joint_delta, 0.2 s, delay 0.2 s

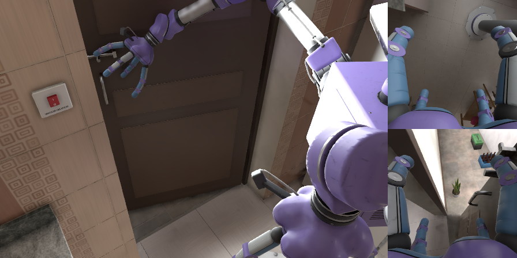R joints -41 138 78 28 32 -145, 789 -499 1164, 75 33 -58, -9 -81 -58, 195, tips 0 -110 179, 109 0 179, 0 109 179, -109 0 179. L joints 24 146 122 -64 105 -106, 329 364 1351, 0 0 -100, 0 -100 0, 195, tips 0 110 179, 110 0 179, 0 -110 179, -110 0 179. Camera 518 588 1894, -3 -72 -69, -100 3 0

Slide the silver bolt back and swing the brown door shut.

R474506493552498455500t500500500i500500500m500500500r500500500 L500499500500500500500
